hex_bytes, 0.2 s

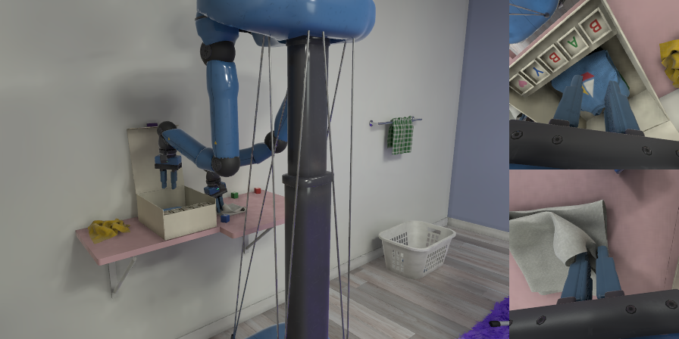R -172 530 1620, 15 98 12, -75 19 -64, 12. L -351 360 1417, -5 100 7, -99 -6 14, 30. Base. Camera 556, 0 21 98, 100 1 0

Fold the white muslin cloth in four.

7FE8227F97797FE7FFC72800800800800800800AED800800800
